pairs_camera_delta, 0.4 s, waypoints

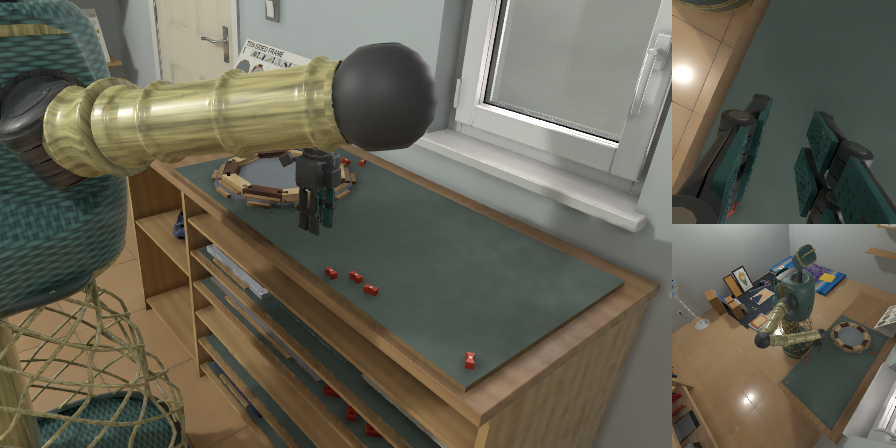R -42 -8 1167, -5 88 47, 63 -34 70, 30. Base. Camera 625, 5 -88 -46

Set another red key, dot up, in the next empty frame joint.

position x=+36 y=+56 z=-74 rotation rx=-1.3 ry=+14.9 rz=+7.7
